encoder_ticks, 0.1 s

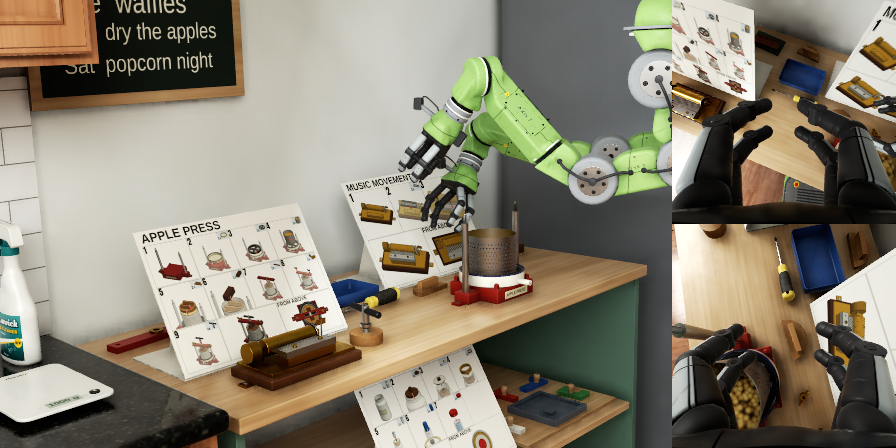R joints -15 6 63 38 56 -102 75, 618 54 176, 25 49 -84, 90 -44 1, 80, tips 18 -52 147, 18 44 147, -18 45 147, -18 -43 147. L joints 12 -17 83 74 48 -127 130, 574 285 335, 62 7 -79, 9 -100 -2, 27, tips 18 22 146, 18 -21 146, -18 -21 146, -18 21 147. Torso joints 815. Base. Camera -309 2028 592, 52 -83 -19, -85 -52 -4
1876,2120,2766,2485,2684,889,2904,80,18,-52,147,18,44,147,-18,45,147,-18,-43,147,2179,1853,2992,2888,2595,607,3527,27,18,22,146,18,-21,146,-18,-21,146,-18,21,147,815,0,0,2048

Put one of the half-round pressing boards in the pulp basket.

1911,2312,2572,2367,2764,927,2663,62,18,-43,147,18,32,147,-18,33,147,-18,-31,147,2180,1851,2994,2889,2597,605,3528,26,18,22,146,18,-21,147,-18,-22,147,-18,22,147,815,0,0,2048
